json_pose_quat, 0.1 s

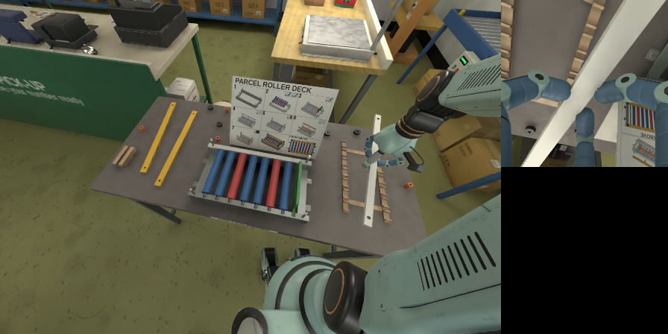R 335 -177 179, 1 0 -100, 40 92 0, 23, tips 0 -22 133, 15 10 132, -16 10 132. Base. Head 1 60. Camera 40 211 645, 50 1 -87, 2 -100 0
{"arm": {"position": [0.335, -0.177, 0.179], "rotation": [0.004, 0.202, 0.979, -0.001], "gripper": 0.023, "thumb": [0.000, -0.022, 0.133], "index": [0.015, 0.010, 0.132], "middle": [-0.016, 0.010, 0.132]}, "base": [0.000, 0.000, 0.000], "head": [0.018, 1.050]}

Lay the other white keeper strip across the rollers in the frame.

{"arm": {"position": [0.313, -0.129, 0.192], "rotation": [-0.001, 0.086, 0.996, -0.001], "gripper": 0.008, "thumb": [0.000, -0.016, 0.130], "index": [0.013, 0.004, 0.129], "middle": [-0.014, 0.005, 0.130]}, "head": [0.015, 1.049]}
